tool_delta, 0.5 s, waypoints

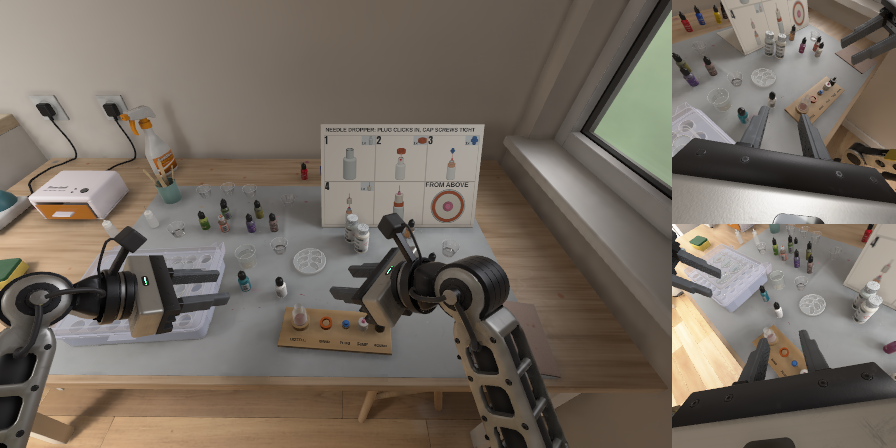R 19 397 287, -61 62 48, 60 -3 80, 42. L -200 407 283, 67 56 48, 56 5 -83, 42. Base. Head 14 43. Camera 560, 0 68 73, 100 0 0

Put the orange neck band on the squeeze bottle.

R472478567505477500500 L470544529481484508500 B500500500
